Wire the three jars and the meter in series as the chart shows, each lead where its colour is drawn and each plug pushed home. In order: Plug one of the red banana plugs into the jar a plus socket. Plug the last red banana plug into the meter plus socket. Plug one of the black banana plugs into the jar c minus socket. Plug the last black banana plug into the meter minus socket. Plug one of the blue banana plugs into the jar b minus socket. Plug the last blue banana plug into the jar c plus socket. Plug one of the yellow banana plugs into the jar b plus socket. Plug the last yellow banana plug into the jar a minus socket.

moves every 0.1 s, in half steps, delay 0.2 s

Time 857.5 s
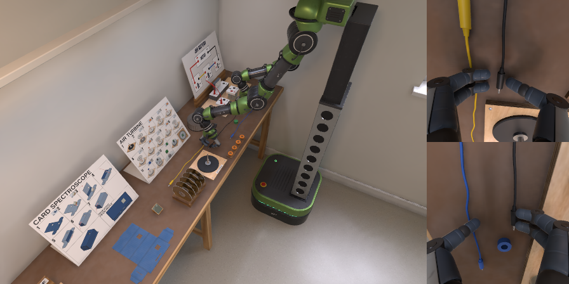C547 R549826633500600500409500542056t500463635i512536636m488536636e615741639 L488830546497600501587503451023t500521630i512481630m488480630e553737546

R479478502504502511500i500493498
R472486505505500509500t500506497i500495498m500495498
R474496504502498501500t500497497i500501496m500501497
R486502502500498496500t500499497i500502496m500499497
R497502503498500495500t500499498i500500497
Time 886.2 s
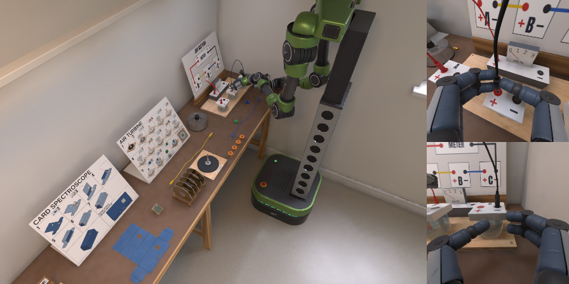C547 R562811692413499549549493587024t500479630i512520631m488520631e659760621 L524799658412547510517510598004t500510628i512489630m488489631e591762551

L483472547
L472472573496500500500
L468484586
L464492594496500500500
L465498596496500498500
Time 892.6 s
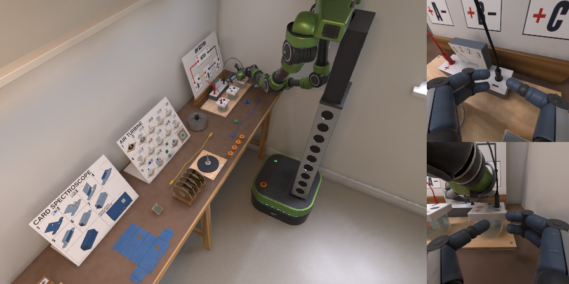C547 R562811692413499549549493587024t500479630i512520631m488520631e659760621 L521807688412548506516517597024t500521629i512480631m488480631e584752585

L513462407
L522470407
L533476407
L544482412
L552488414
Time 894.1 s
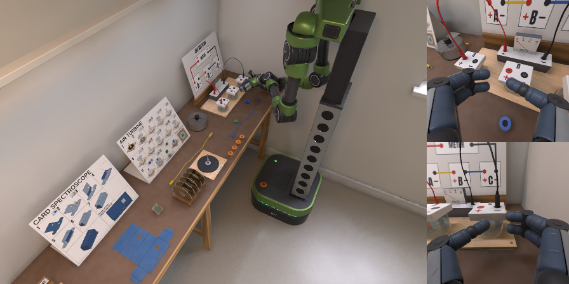C547 R562811692413499549549493587024t500479630i512520631m488520631e659760621 L538796650412548506516517597024t500521629i512480631m488480631e593762543

R501488498e500490500 L501488498e500490500
R501472498e500474500 L501472498e500474500
R501454498e501458498 L501454498e500458500
R501440498e502448495 L501440498e500450500
R501436498e504446495 L501436498e500448500
R501440498e502446496 L501440498e500448500
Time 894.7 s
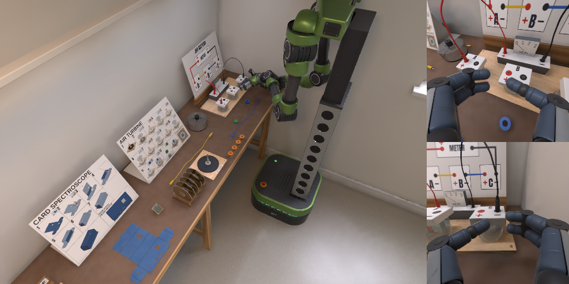C547 R562804692413499549549493587024t500479630i512520631m488520631e659754620 L538790650412548506516517597024t500521629i512480631m488480631e593757543

R501446498e500448500 L501446498e500448500
R503458499e496448505 L501458498e500448500
Re495464506 Le500462500
hold
hold
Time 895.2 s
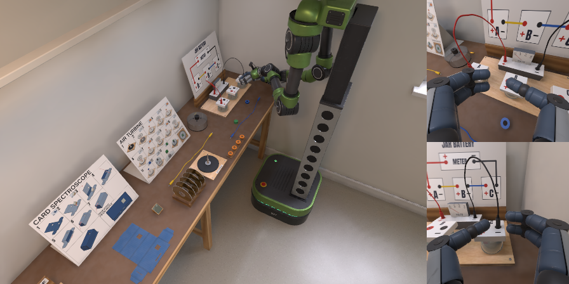C547 R562794692413499549549493587024t500479630i512520631m488520631e659744621 L538780650412548506516517597024t500521629i512480631m488480631e593746543

hold
R498498495501498498500t500499500i500501500 L502498496501502503500i500499500m500499500
R488500477502488495500t500498500m500501500 L500502480501510513500t500501500m500498500
R478502457503478493500 L499508464502520525500
R469506442503470488500i500501500 L498512451500526533500i500499500
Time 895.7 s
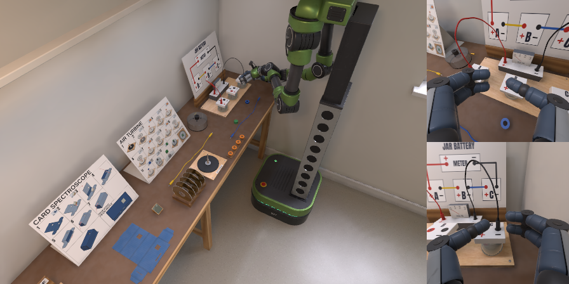C547 R561794690411500546546492588025t500478630i512520631m488521631e659743621 L538780648411544509518517597025t500522629i512479631m488479631e593746542

R468508435504466486500 L497514444501530536500
R469512431505464485500 L496514441499532537500
R474514431506462483500 L495516438495534535500
R477518428505460480500 L496516437493534534500
R483522426506460476500 L496518435490534531500
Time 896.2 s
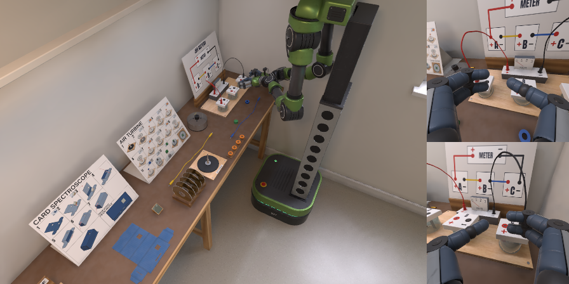C547 R555796677404508526525486596027t500477630i512521631m488521631e659744623 L537782639407524527532523592026t500522629i512479631m488479631e596744525

R487524426507460475500 L497518433489532530500
R493526429508460473500 L495518432486532527500
R498528431508460473500 L496518430484530526500
R503530435509462471500 L494518430482526520500
R507532440511462470500 L494518430479524517500
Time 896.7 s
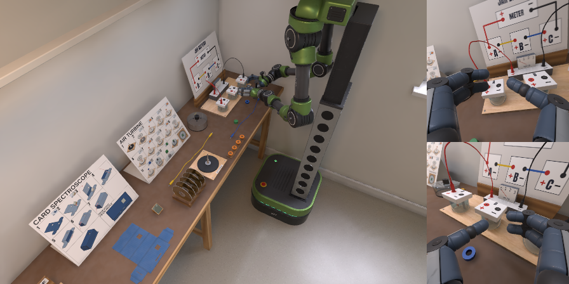C547 R552802662403525499494480598027t500477630i512521631m488521631e659744626 L536786625412508547546539580026t500522629i512479631m488479631e605740511

R511532446512464468500 L494518431475520513500
R516534450514466469500 L496520430472518509500
R520534456515468467500 L496520430471516507500
R524532462517468468500 L494520430468514503500
R525532469519470467500 L492522431467512500500
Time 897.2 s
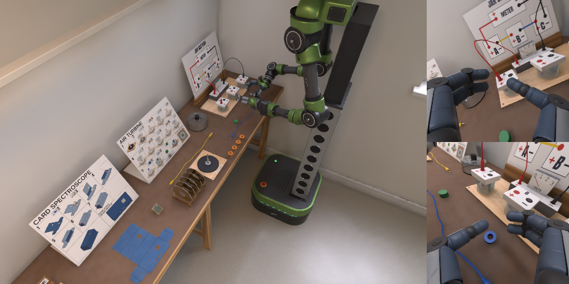C547 R555811649416549477462476589027t500477630i512521631m488521631e659744629 L534790610420510559553558562026t500522629i512479631m488479631e622735511

R527530475519472467500 L487526433464510497500
R528528482521474468500 L477532439460510495500
R527524488520478470500 L447544456464510492500
R525520494519482473500 L417558474467508491500
R522518499520484474500 L395564479466510489500
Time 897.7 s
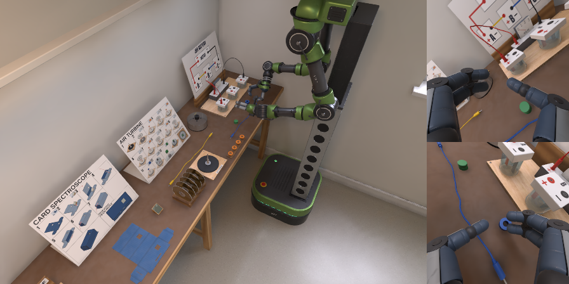C547 R561817644432568471442475578027t500477630i512521631m488521631e658745632 L531796598425525561558569543026t500522629i512479631m488479631e634735524

R521516503520486474500 L391562475462512487500
R522514505522486475500 L413548463460514486500
R523512508524486476500 L444534455459514484500
R524508511524488476500 L484522449457516483500
R523504513523488478500 L510514448457516483500
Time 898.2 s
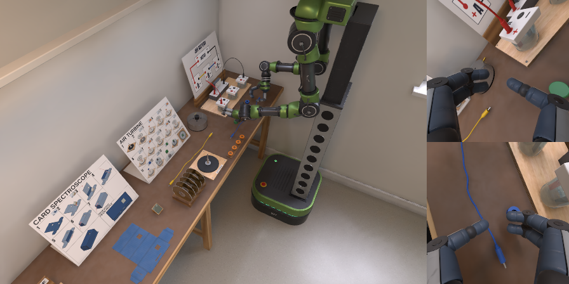C547 R566821645449583477430476567027t500477630i512521631m488521631e656745634 L512808592434547558567572518026t500522629i512479631m488479631e617743536

R521502516524490480500 L531508450457518483500
R519500517524492480500 L540508455458518481500
R516498518523494482500 L552504453458518481500
R516496518523494482500 L561504453459518479500
R515494520523494484500 L551508455459516479500
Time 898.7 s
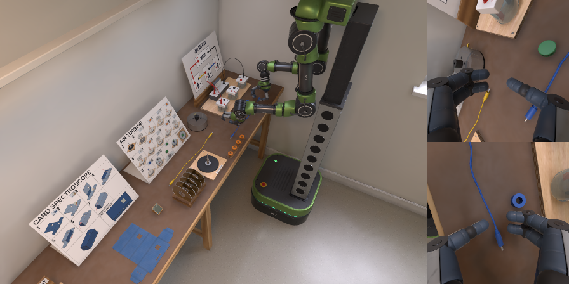C547 R570821649465593490421476557027t500477630i512521631m488521631e655745636 L518811581450573547577562485026t500522629i512479631m488479631e614743537

R515492520523494484500 L533514460459516479500
R512490521522496486500 L510520467459514479500
R510490522524496487500 L497524472460512477500
R508490521523498488500 L489524475460512477500
R506490520520498489500 L488526477461510476500
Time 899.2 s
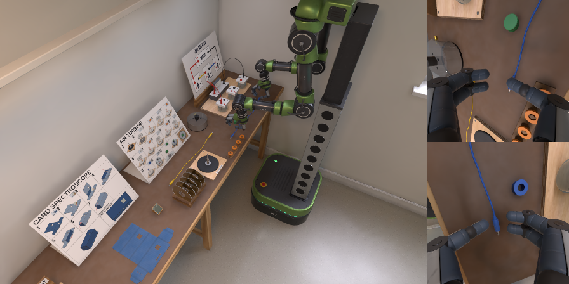C547 R573820654475597505417476550027t500477630i512521631m488521631e654745637 L523816573466590527582542461026t500522629i512479631m488479631e610744537

R505506513513498491500 L491530485469506477500
R504522506505500489500 L495536491477504479500
R504526502499500488500 L500530496
R502518501496500489500 L501520498
L503510499499500497500
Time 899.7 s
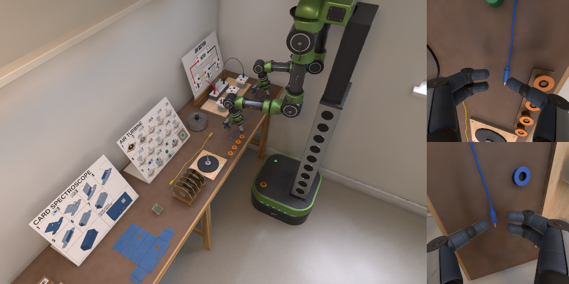C547 R574822656482598511415479548027t500477630i512521631m488521631e651746638 L522822570480597511585523452026t500522629i512479631m488479631e597746541

R503504499497500497500
hold
hold
hold
R500498500
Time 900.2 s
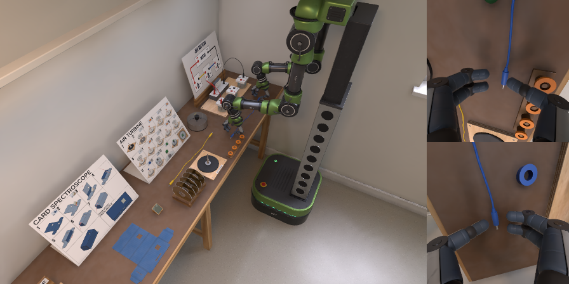C547 R574823656485598509414483548027t500477630i512521631m488521631e648746638 L522823570481598511585521452026t500522629i512479631m488479631e596746541

hold
L502498501
R500500500
hold
hold
L502500501
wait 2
R503512499497492497500t500501500 L503512497495500491500m500501500
R504524500496486494500t500503498i500498499m500498499 L504524495491500485500t500497499i500502499m500502499
R503530499493486490500t500501500i500499500m500499500 L502532495490500482500t500499500i500501500m500501500
